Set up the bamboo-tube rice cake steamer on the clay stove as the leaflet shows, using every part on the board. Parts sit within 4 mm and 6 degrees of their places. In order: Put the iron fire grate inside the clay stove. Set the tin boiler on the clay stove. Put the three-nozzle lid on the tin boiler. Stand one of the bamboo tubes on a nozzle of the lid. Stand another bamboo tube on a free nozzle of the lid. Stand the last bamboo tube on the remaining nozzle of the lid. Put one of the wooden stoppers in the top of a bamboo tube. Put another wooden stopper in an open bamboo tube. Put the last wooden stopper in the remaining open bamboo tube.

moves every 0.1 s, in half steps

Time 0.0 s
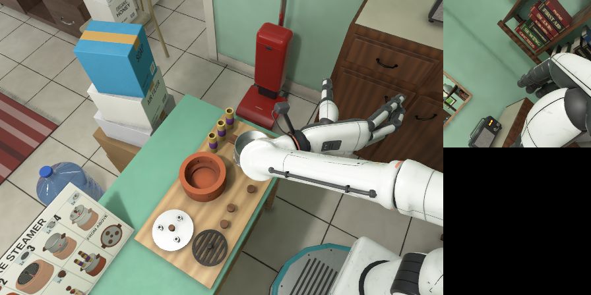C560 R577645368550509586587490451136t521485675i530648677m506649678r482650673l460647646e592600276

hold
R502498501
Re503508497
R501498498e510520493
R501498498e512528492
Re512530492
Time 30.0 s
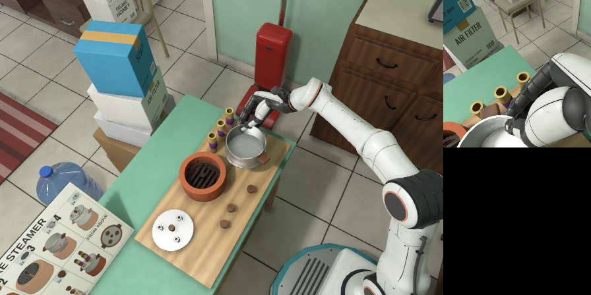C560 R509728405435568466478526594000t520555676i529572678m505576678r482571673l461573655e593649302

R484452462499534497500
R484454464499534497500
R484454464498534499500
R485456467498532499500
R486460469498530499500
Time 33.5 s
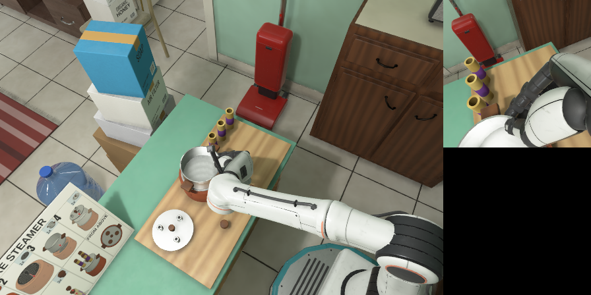C560 R489734375449568552584528546000t521555676i529572678m505576678r482571673l461573655e580646280

hold
hold
R503500499502500501500t505518493i499490496m501496498r501497498
Rt501503499i500498499m500499499r500499500
R503500499499500502500t500499500i500501500m500501500r500501500l500501500
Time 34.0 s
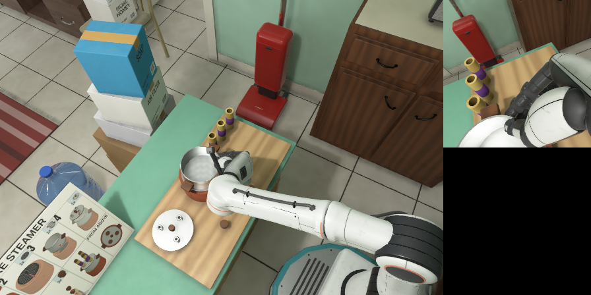C560 R489735375449568553584528546000t521554676i529573678m505577677r482571673l461573655e580646280

R503498499t500499500i500502500m500502500r500502500l500502500
Rt500499500i500502500m500502500r500503500l500503500
Rt500498500i500502500m500503500r500503500l500503500
Rt500493500i500510500m500507500r500510500l500510500
R503496499t501488500i500513500m500512500r500517500l500516500
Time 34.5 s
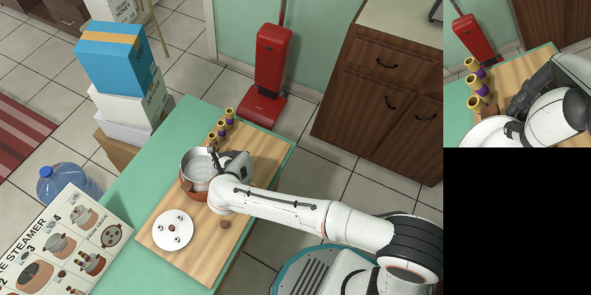C560 R489735375449568552584528546012t521548677i529580678m505583677r482579673l461581655e580646280

R504484495i500515500m500511500r500514500l500511500
R505468494t500495500r500510500l500509500
R507450490t500499500l500506500
R508440486
R508438486
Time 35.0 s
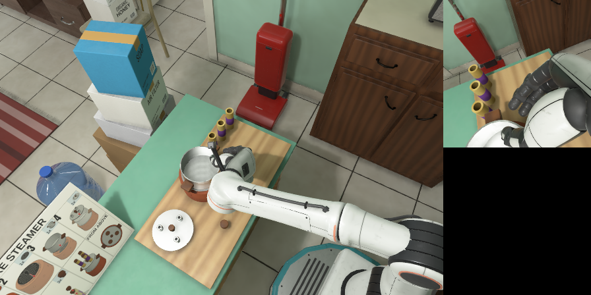C560 R491724373449568552584528546030t521541677i529592678m505592678r482593673l461595655e584644277

R508440488
R506454492
R504466495
R503482497
hold
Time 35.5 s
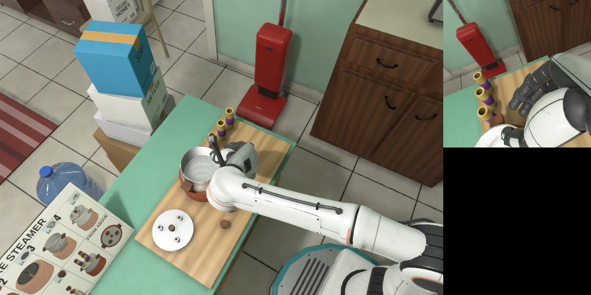C560 R492714371449568552584528546030t521541677i529592678m505592678r482593673l461595655e588643275

hold
R502500501
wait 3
R504500502
hold
R502498501
hold
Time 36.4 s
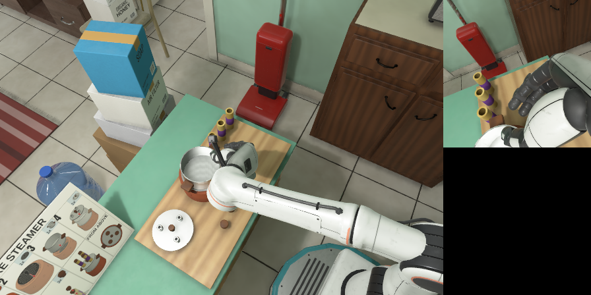C560 R492715371449568552584528546030t521541677i529592678m505592678r482593673l461595655e588643275

hold
Rt500498501i500503501m500499500
Rt500487502i499517503m501490494r501493496l500499499
Rt500469503i496535503m502471466r502474478l504482492
Rt500454499i493546498m503470442r503466453l508465471
Rt501462497m502484447r503474433l509464447
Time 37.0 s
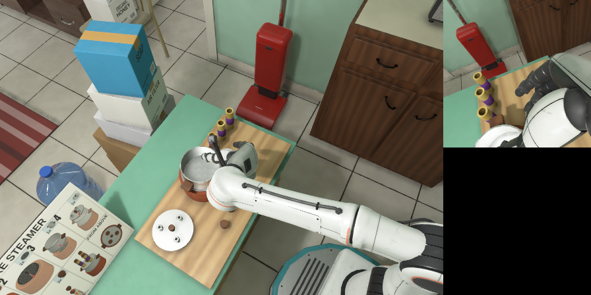C560 R492715371449568552584528546075t521502679i524636680m508560629r485560635l468566634e588643275

Rt500474496i496520495m501500467r502490452l501482445
Rm500502485r501500474l501497465
Rt500495499r500502493l500501485
Rr500502495l501500494
hold
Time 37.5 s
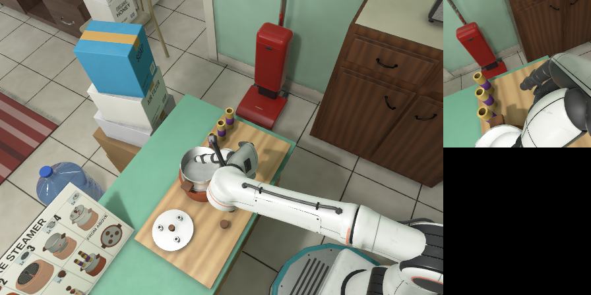C560 R492715371449568552584528546099t521484675i521647677m508562606r486557594l469555585e588643275

R497498492t500512501i500494501
R484498477503500499500i500488501
R470498460503500497500t500512501i500489501
R456500442504502495500t500510500i500492499
R446502431507502494500t500513500i500492499
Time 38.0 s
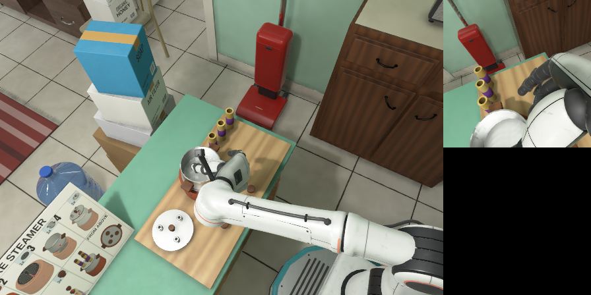C560 R484714361451568555585525546073t522502677i522631678m508562606r486557594l470556585e584644275

R437506421509500495500t500512500i500490500
R437512421510500493500t500512500i500489500
R439522421510500493500t500511500i500489500
R440536424510500493500t500510500i500490500
R442546425511500494500t500510500i500489500
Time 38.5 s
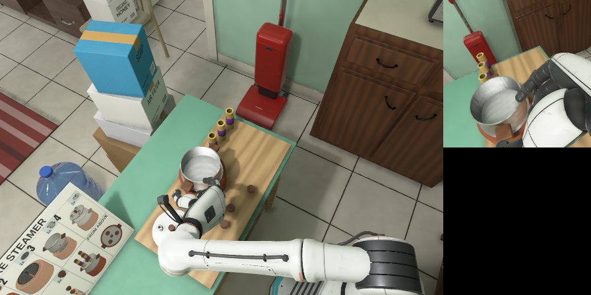C560 R467721340457566561587514547047t522520677i522614678m508562606r486557594l470556585e568650272

R445556428512500492500t500509500i500488500
R449562435510500492500t500509500i500488500
R450566435510498493500t500509500i500487500
R453566439509498495500t500510500i500494500
R458564448508498497500t500499500
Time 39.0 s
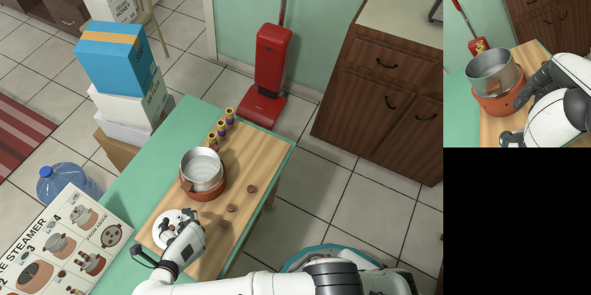C560 R453738323462563568588503547024t522534677i522598679m508562606r486557594l470556585e547662266

R464560459506498496500t500506499i500490498m500500498r500500499l501500499
R477550474503498497500t499501500i499497500m500501500r500499500l501500500
R490542493t500504500i499499500m500500501
R498526504500498500500t500505499i500496499m500500501r499500500l500500499
R501510503t500502500i500501500l500500501
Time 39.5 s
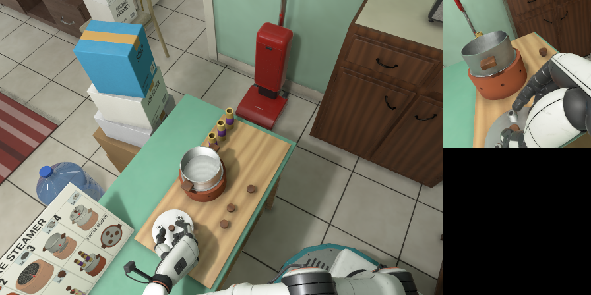C560 R448749319463561570588500547017t521538676i522592677m509561605r486557593l470556584e538672262

Rl500500501
Rr500500501
hold
R503506503
R501520507499500502500l500500499
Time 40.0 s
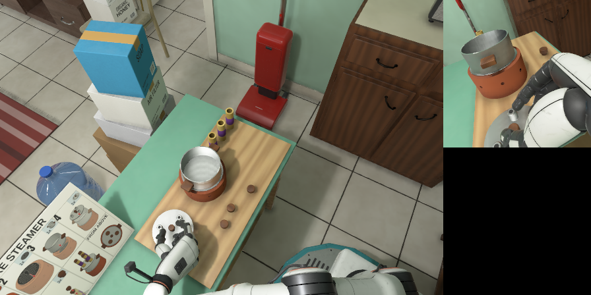C560 R448750319462562569588500548020t521537677i522595678m509562605r486557594l470556585e538672262

R500532509
R501532507
R502528505t500505500i500495500l501500500
R502522505
R500514504t500505500i500495500
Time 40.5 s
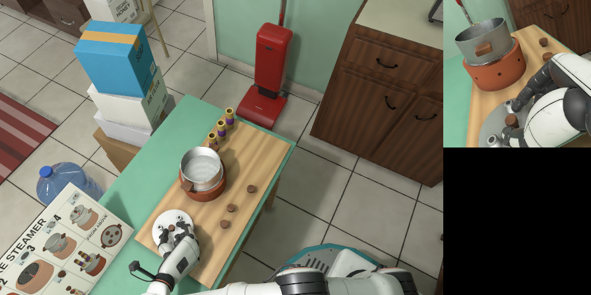C560 R447759321462561569588501547013t521542677i522591678m509561605r486557594l470556585e535675263

Rt500504500i501494500
Rt500504500i501494500
Rt500504500i501494500
Rt500499500i500494500
Rt500501499i499498499
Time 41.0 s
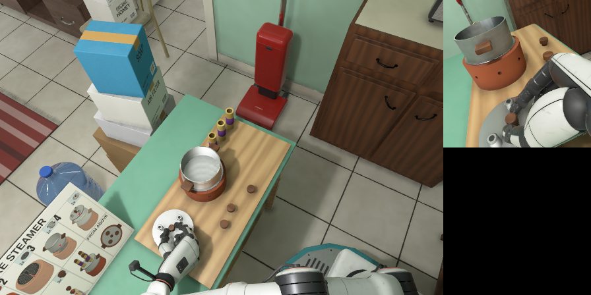C560 R447759321462561569588501547008t521544677i523584679m509561605r486557594l470556585e535675263

Rt501511497i501490496m500500498r500501498l500500498
Rt502521494i503483493m500500495r500500496l501500496
Rt503527491i504477491r500500496
Rt502525492m500500495r500500496l501501496
Rm500500496r500500496l501501496
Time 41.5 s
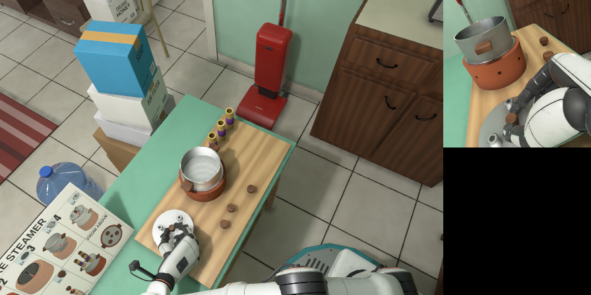C560 R447759321462562569588501547005t521546676i523583678m509562599r486557589l470556580e535675263

Rm500500496r500501496
Rm500500496r500501496l500501497
Rm500500496r500501496l500501497
Rm500500496r500501496l500501497
R503496499m500500496r500501496l500501497
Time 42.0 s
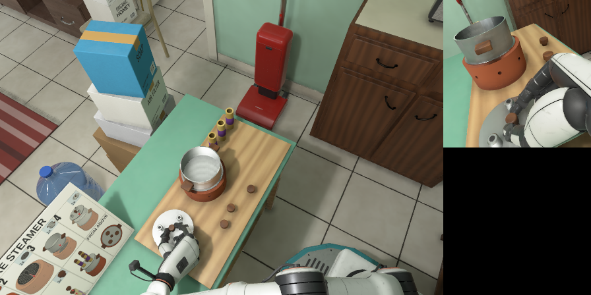C560 R447759321462562569588501547005t521546676i523583678m509562593r486558583l470558574e535675263

Rm500501496
Rr499502498l500501498
R502496501
hold
R502494501t503524492m500501499r500502499
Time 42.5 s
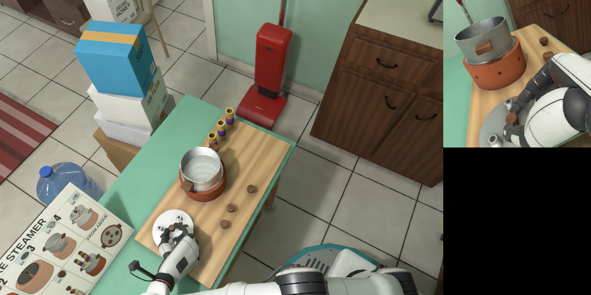C560 R447759321462562569588501548005t521546676i523583678m509563590r486560580l469559572e535675263

R504476502502496501500
R505452504502490501500
R506424507499484502500
R503406512498478499500
R502396525500474500500
